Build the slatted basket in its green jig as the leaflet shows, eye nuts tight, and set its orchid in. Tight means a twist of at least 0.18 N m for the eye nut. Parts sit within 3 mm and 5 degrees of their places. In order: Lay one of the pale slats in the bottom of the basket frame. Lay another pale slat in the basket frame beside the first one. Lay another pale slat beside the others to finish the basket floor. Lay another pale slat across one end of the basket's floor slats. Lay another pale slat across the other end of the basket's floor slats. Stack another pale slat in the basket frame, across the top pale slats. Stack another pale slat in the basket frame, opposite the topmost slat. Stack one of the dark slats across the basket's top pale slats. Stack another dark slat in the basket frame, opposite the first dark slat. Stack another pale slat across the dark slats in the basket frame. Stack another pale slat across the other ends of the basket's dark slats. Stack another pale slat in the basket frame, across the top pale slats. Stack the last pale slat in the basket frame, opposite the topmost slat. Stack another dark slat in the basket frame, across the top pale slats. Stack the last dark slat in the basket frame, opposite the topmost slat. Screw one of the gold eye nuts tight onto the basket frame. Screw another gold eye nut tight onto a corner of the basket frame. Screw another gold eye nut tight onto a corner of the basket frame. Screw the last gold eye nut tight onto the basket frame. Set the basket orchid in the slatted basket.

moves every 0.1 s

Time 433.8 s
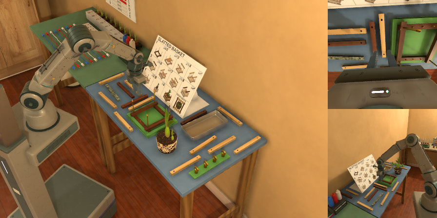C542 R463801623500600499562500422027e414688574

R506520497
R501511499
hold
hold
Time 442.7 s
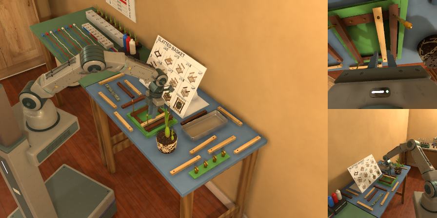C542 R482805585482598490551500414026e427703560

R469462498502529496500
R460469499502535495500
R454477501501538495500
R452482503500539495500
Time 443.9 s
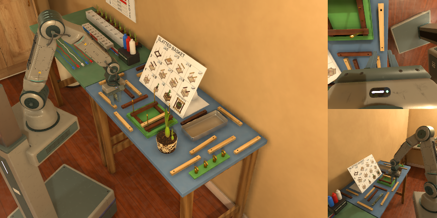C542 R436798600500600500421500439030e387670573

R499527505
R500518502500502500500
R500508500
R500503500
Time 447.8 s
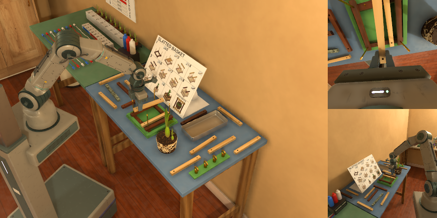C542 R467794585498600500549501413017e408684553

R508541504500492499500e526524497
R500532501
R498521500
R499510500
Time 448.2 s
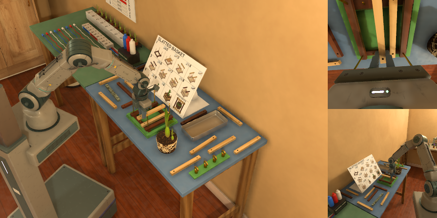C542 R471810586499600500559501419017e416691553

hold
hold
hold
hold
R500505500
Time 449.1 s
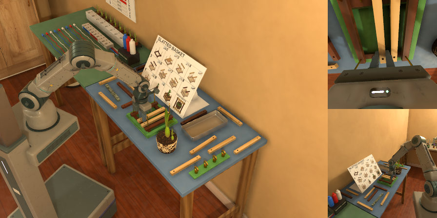C542 R471815587499600500559501419017e419694554

hold
hold
hold
R500500500500501500510
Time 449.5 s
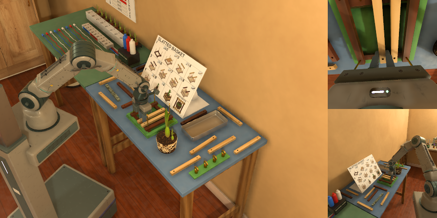C542 R471815587500600500558501419018e419694554

R500500500500501500507
hold
hold
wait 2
R500488500
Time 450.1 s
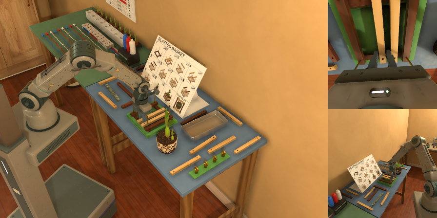C542 R471815587499600500558501418024e419694554

R500476503500500500506
R501467516
R501469531
R496476549
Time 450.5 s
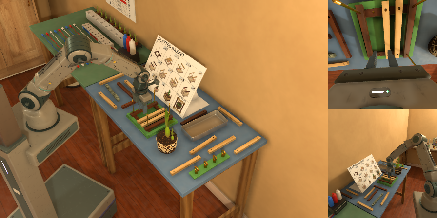C542 R471803595500600500558501418030e415689557

R487483559e498494529
R476488563499499500500e496493530
R469490560
R462490556
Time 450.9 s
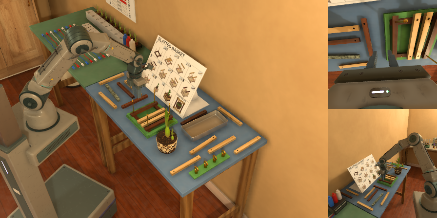C542 R461798619500600499559499419030e413686569

R457490554
R454490552
R453490551e485491525
R454491550e486494525
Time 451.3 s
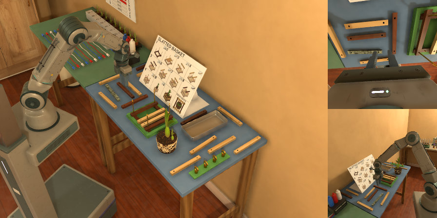C542 R444794638500600499559499419030e406682581

R455494551e488497527
R457498553e491502531
R459501556e495506535
R463507557e499512539
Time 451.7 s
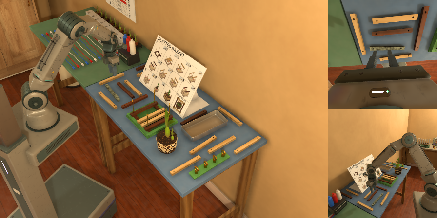C542 R424793662500600499558499419030e402682593

R469513557e502518542
R478520549e505522539
R487523538e506523533
R494522521e505518522
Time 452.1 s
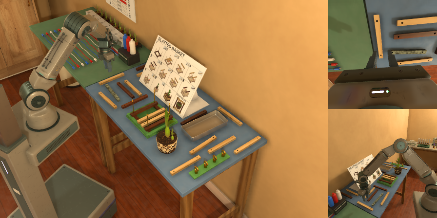C542 R416801680500600499558499419030e403690609

R498517509e504511512
R501509501e502504504
R501503500e501501501
Re500500499
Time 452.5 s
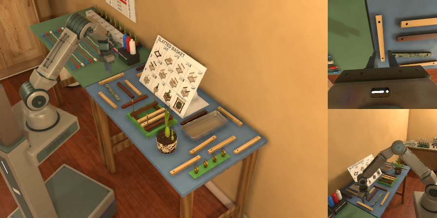C542 R415805681500600500558500419030e404693612

hold
hold
hold
R500507501
R499516502500500499500
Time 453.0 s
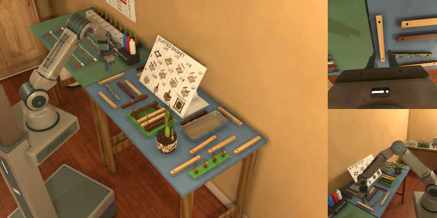C542 R415807681500600500559500419030e404694613

R499526502
R499529501
R501527500
R500521500
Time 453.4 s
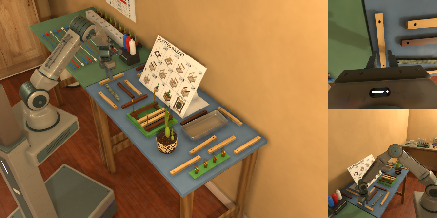C542 R415818682501600500558499419030e406699618

R500514500
R500510499
hold
R500502500
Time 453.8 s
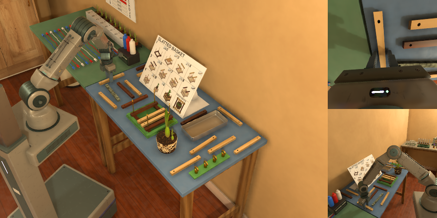C542 R415821682501600500558499419030e407701620

hold
R500500500500500500470
hold
hold
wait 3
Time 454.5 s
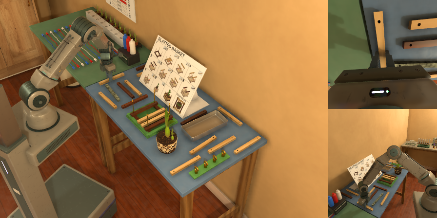C542 R415821682501600500558499419017e407701620

R500489500e501495494
R500478499
R504467494
R508463488
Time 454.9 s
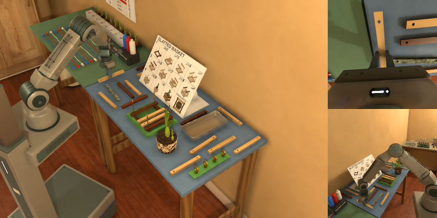C542 R416814681501600500558499419017e406697616

R517459476
R524459465
R530462458
R531465455500500501500e498479456
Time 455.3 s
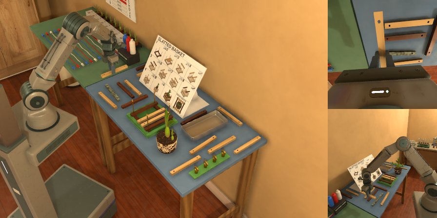C542 R423799671501600500559499419017e404687601

R532469453e497482457
R533471452e494484460
R534474452500500500500e493487464
R534477451e493489466
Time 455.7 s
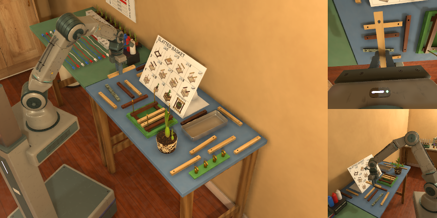C542 R437787652500600500559500419017e402680585

R535480449e494491469
R536483448500501500500e496494471
R536487448e499497473
R537492447e502500475
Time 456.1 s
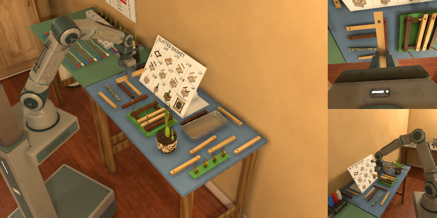C542 R451779632500600501558501419017e400677572

R537499447e507504476
R536508448
R533521452
R528534459
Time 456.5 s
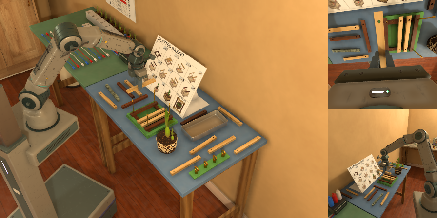C542 R468781608500600501558501418017e405680563

R520547471
R512554483
R505552493e525524497
R501543498
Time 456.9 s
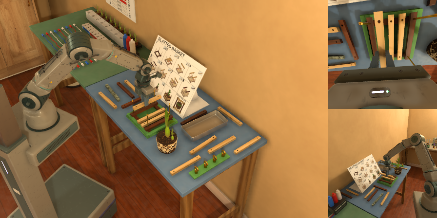C542 R474801600500600501558501418017e416690560

R500530499
R499519500
R499509501
hold
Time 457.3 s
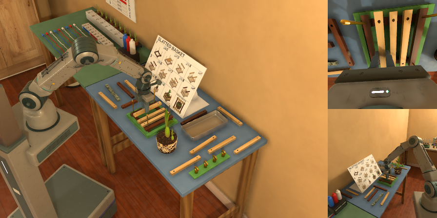C542 R474810600500600501558501418017e420694561

hold
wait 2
R500505500
R500510500500499500500
R501513500
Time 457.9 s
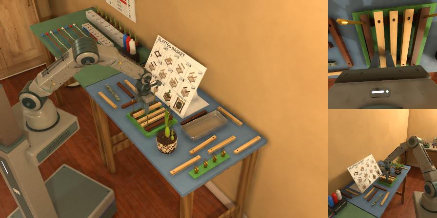C542 R474812600500600501558500419017e421695561

R500512500
R500507500
hold
R500500500
hold
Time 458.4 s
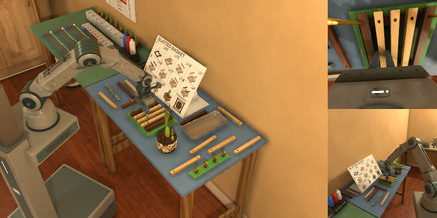C542 R474815600500600501559500419017e422697562

R500500500500500500510
R500500500500500500507
hold
hold
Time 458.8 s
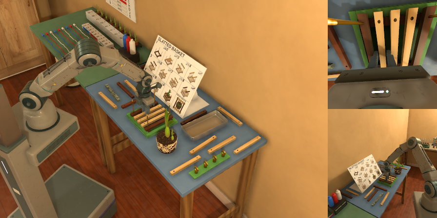C542 R474816600500600501559500419024e422697562

hold
hold
R500490500
R500480502500501500500
R498474513500506500500
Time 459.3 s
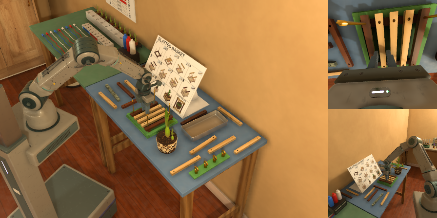C542 R474810600500600501557500418024e421695562

R495475527500512500506
R486478541499523500500
R476482548499533500500e485485534
R466486548500538500500
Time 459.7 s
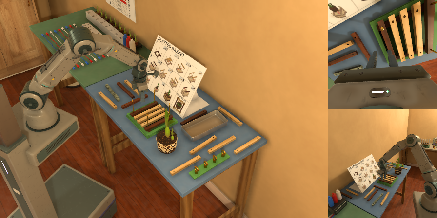C542 R467802617500600500525500403030e415689572

R459489543500539501500
R452491536500540501500
R448493532500540500500
R445495525500540500500
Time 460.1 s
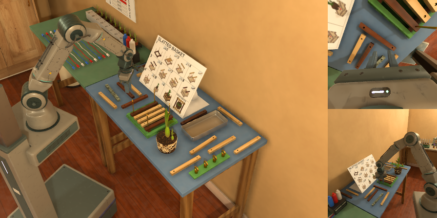C542 R447799631500600500470500405030e404681585

R443497520500539500500
R441500515500538500500e467484514
R442502511500535500500
R451507505500525501500
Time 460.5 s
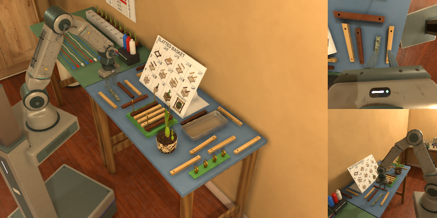C542 R423799636500600500427500431030e390674591

R463512502501514501500
R479515500
R492514499500501500500
R499509500
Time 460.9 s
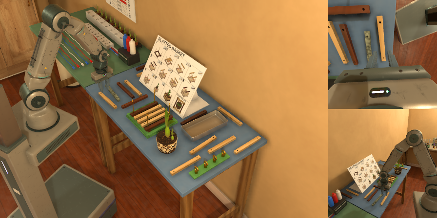C542 R416804636500600500422500437030e387674595

hold
hold
hold
hold
R500512499
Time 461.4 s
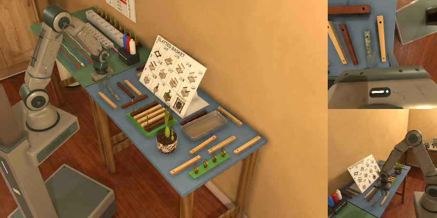C542 R416805636500600500423500437030e387674595

R500525499
R500534499
R500532500
R499525499
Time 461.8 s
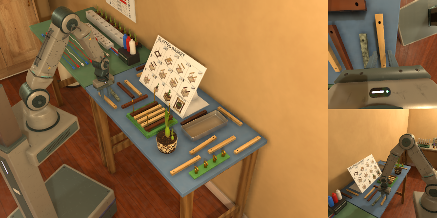C542 R416818636500600500423500437030e394680602

R499517500
R500509500
hold
hold
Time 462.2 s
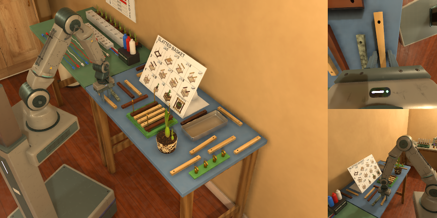C542 R416822636500600500423500437030e396683605

R500500500500500500470
hold
hold
hold
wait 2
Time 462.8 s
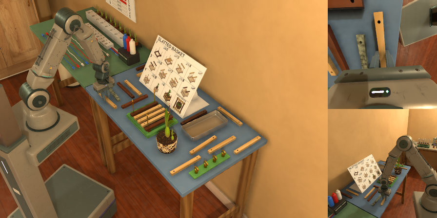C542 R416822636500600500423500437017e396683606

R500489500
R501477499
R507467497
R515464495500501500500e490484471
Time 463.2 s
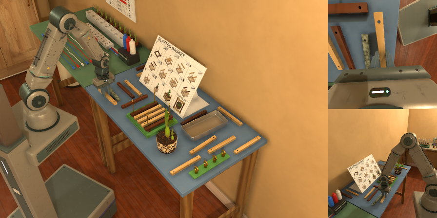C542 R417812635500600500423500437017e392679600

R531463490e496487469
R544463485500501500500
R552466483
R555469483500502500500
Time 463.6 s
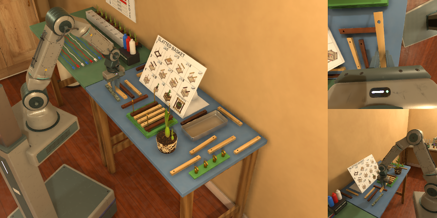C542 R435797630500600500422500438017e392675589

R557471482
R558473481500502500500
R558475480
R558478479500501500500e522512489
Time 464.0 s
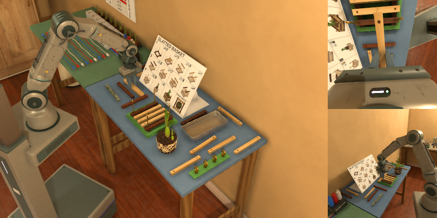C542 R459786622499600501420500440017e397677584

R559480478500501500500e525515489
R559483477500502499500e528518491
R558487476e529520493
R555493476e530524493
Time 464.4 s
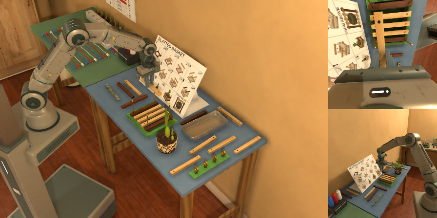C542 R482780613500600501419500441017e408684580

R544505478500501500500
R530515482
R515518490
R505514497
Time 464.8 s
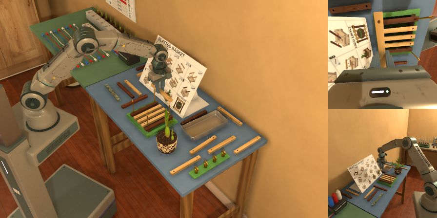C542 R494785607499600501419500442017e418692578

R500508500
hold
hold
R500500500
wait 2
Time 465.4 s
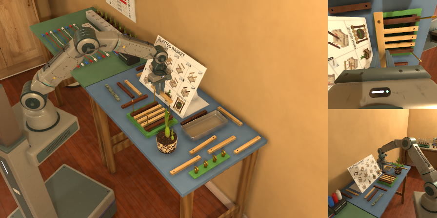C542 R493786607500600501419500442017e418693579

R500504500
R500509500499500499500
R500513500
R499515500
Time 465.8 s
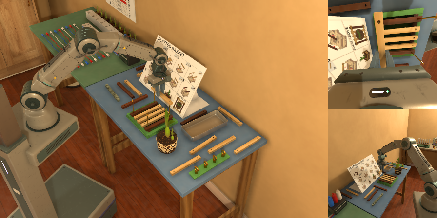C542 R494789608500600500419500442017e419694579

R500520500
R500527500
R500534500
R499536500
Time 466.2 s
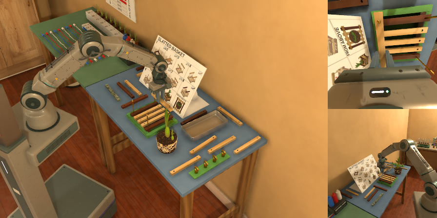C542 R493802607500600500419500442017e422698580

R500531500
R500525500e510512499
R500518500
R500512499
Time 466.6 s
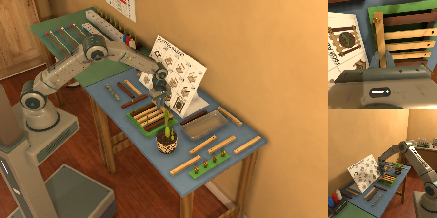C542 R494811607500600500419500442017e426703581

R500506500
hold
hold
R499501500500500500513
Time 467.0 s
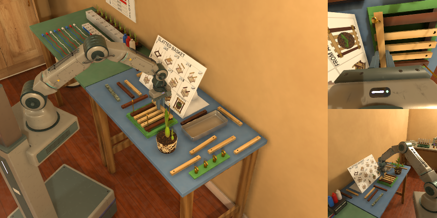C542 R494812607500600500419500442017e427703581

hold
hold
hold
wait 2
R500490500
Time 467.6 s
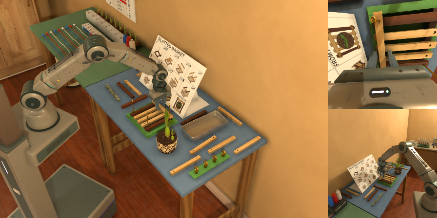C542 R493812607500600500419500442030e427703581

R500478501
R498461503
R495450507
R489444515
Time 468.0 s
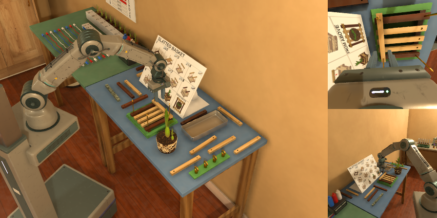C542 R492796609501600500419501442030e421697580

R483447523
R475458534e476478509
R468471542
R464485547500500501500
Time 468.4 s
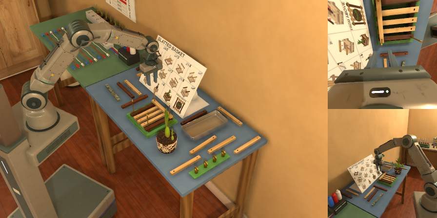C542 R481780623501600500419501442030e411687584

R463495550
R463505551
R463513550
R464519548e494503522
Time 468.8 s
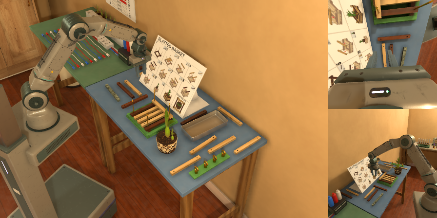C542 R467782641500600500419500442030e405685593

R465525546e498506522
R467531542
R471534539
R478534530
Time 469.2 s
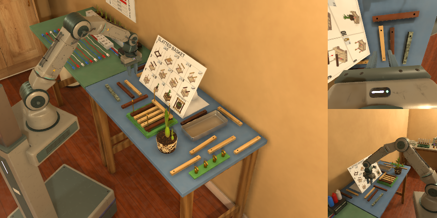C542 R453796660500600500419500442030e405688603

R485532520
R492525509
R497517503
R500508500
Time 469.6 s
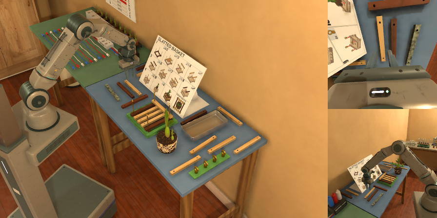C542 R450804664500600500419500442030e406693609

hold
hold
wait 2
R500512500
R500525501500499500500
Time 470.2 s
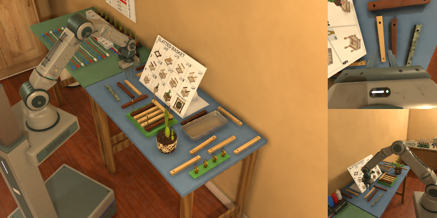C542 R450806664500600500419500442030e407694610

R500534501
R501532500
R500525499
R500517500
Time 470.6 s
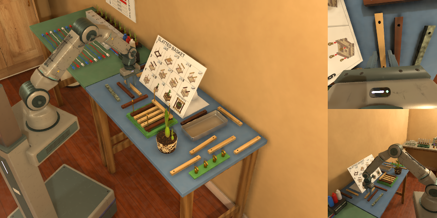C542 R450819664500600500419500441030e410700614

R500508500
R500503500
hold
R500500500500500500470
